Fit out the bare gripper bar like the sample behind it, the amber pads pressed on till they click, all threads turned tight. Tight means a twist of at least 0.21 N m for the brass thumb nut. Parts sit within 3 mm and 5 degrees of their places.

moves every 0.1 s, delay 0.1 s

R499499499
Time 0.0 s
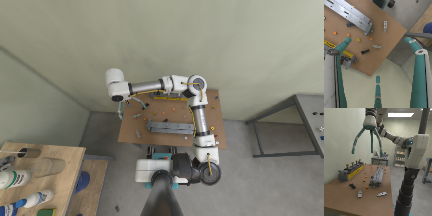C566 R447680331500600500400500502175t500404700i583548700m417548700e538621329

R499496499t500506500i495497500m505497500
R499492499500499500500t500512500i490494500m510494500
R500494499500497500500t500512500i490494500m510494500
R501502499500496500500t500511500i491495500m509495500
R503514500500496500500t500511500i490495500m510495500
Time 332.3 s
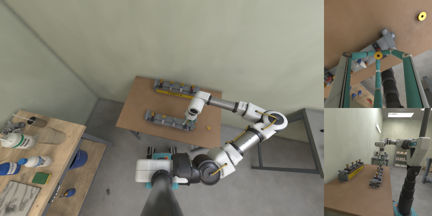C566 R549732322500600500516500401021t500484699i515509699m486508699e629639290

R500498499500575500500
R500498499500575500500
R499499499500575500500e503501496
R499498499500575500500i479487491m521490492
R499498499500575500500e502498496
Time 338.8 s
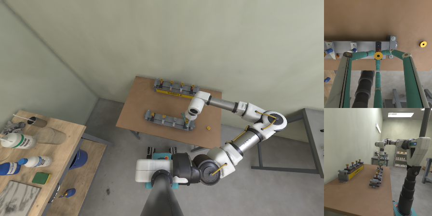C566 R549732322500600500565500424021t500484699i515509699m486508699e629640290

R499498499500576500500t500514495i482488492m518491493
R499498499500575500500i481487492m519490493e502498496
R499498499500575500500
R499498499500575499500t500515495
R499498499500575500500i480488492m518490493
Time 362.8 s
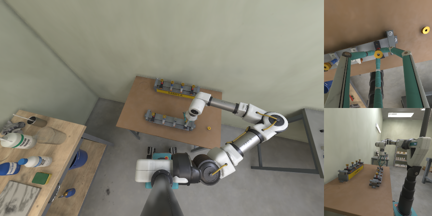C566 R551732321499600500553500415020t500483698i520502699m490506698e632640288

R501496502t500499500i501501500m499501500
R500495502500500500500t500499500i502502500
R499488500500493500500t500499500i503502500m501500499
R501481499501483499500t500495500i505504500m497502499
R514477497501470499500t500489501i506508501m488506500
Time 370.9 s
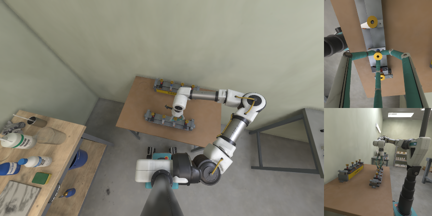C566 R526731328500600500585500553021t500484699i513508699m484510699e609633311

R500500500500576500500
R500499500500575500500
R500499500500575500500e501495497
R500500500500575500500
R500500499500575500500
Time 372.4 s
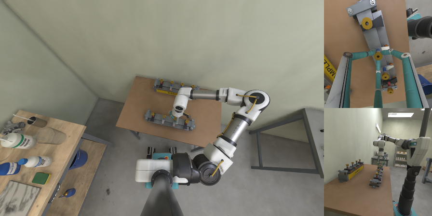C566 R527731327500600500408500461021t500484699i513508699m484510699e607625310

hold
R499499499
hold
R499499499500501500500
hold
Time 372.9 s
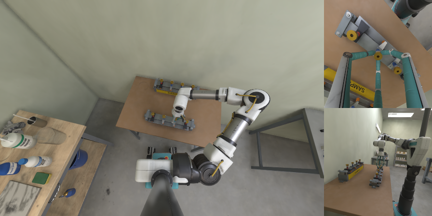C566 R527732327500600500400500505021t500484699i513508699m484510699e606624311

hold
R499499499500494500500t500506498i488496496m511493496
R499499500500485500500t500499500i500500501m501500500
R499499500500465500500i501500500m499501500e504503498
R499500501501446500500t500499500i502500500
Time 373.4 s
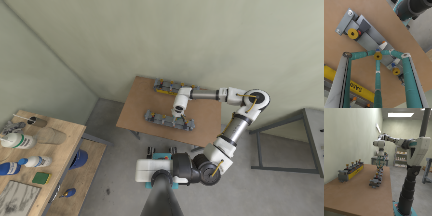C566 R527732327500600500400500495024t500482699i514509700m483510699e607625310

R498500500501433500500t500499500i502500499m499501500
R498499500500427500500t500497500i502500500m498502500e503509500
R498499500500425499500i501500500m498501500
R498499500500425499500i501501500m501500500
R498499499501425500500t500499500i502502500m501499500e503507499
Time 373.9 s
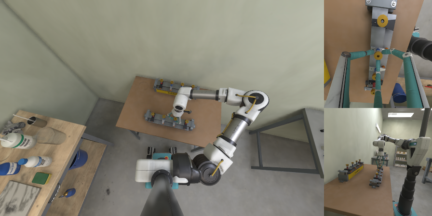C566 R526732328500600500449500414030t500479699i517510700m480512699e607627311

R498498498500425500500t500498500
R498499498500424500500m499500500
R498499498500424500500e506506498
R499499499500424500500i501500500
R499498498500425500500m499500501
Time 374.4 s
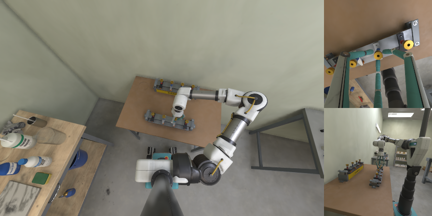C566 R526731327500600500554500416032t500477699i519512700m481511699e608630311

R499499498500425500500e506508498
R500499499500425500500
R500499499500425500500e506505497
R499499499500424500500
R499499499500424500500e506503497
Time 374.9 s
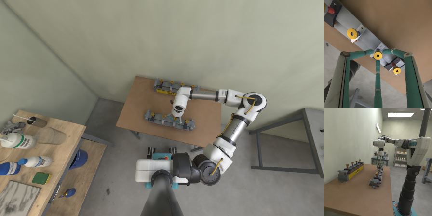C566 R526731327500600500600500509033t500477699i520512700m480511700e609632311

R499499499500424500500
R499499499500425500500
R499499499500425500500e504506498
R499499500500425500500
R499499500500425500500
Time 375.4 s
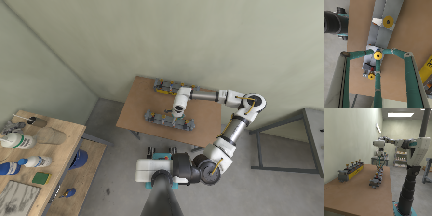C566 R526731327500600500537500593033t500477699i520512700m480511700e610634311

R499499499500424500500e503505498
R499499499500424500500
R499498499500424500500
R499498499500429500500e502502498
R499499500500449500500
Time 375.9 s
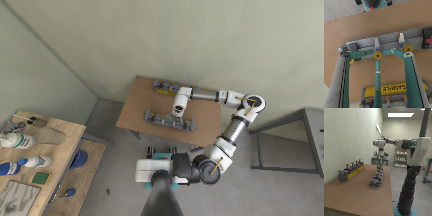C566 R526731327500600500434500575033t500477699i520512700m480511700e610636311

hold
hold
hold
hold
hold
R499499499500507500500t500504501i495497500m505497500
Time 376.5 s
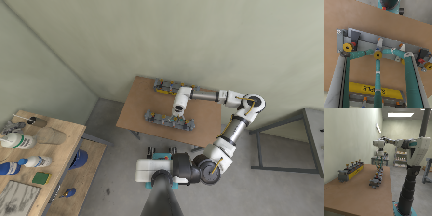C566 R526731328500600500413500549033t500477699i520512700m480511700e610636311

R499499499500518500500
R499499498500538500500t500504500i495497499m505497499
R499499498500556500500t500506500i499499500m505497500
R499499498500568500500t500502500m505497500e500498498
R499499499500573499500t500506498i491496497m507495497
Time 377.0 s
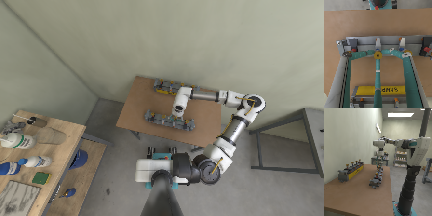C566 R526731328499600500436500577024t500481700i517509700m485509700e610636311

R499499499500575499500t500512495i482492493m515490493e499494499
R498499499500575500500t500517493i475489490m521486490
R499498499501575500500m520486491
R499498499501575500500t500511497i483494495m514490494e503497497
R499498499500576500500i483495495
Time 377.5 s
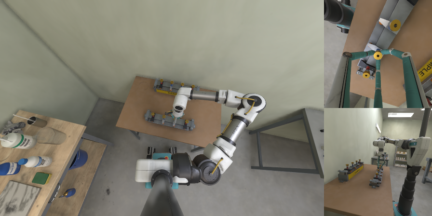C566 R526732327500600500537500593021t500483699i516507699m486509699e610635311

R499498499500576500500i482494494m515489493e502494497
R499498499500576500500t500512496i482494494
R498498499500575500500e500493498
R498499499500575500500
R498498499500575500500
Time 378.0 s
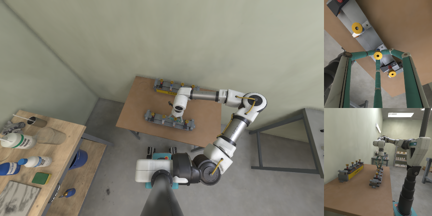C566 R526731327500600500600500509021t500483699i515508699m485508699e609632311

R499498499500575500500e500496498
R499498499500575500500
R498498499500576500500e500494498
R498498499500576500500
R498498499500576500500e499493498
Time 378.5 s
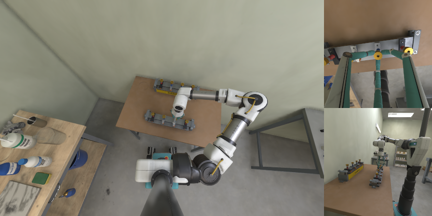C566 R526732327500600500554500416021t500483699i515508699m485509699e608630311

R498498499500575500500t500511497i482494494m517489493
R498498499500575500500t500512496i480493493m519487492
R498498499500575500500t500514496i477492492m521486491e498493498
R498498499500575500500t500515495i476491491
R498498500500575500500m522486490
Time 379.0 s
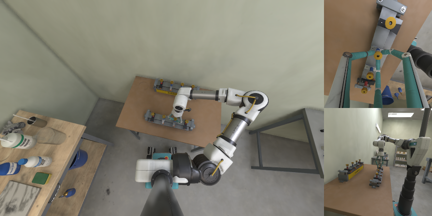C566 R526732327500600500449500414021t500483699i515508699m485509699e607627311

R498498500500576500500e498493498
R498498500500572500500
R498498500500551500500
R498498500500528500500
hold
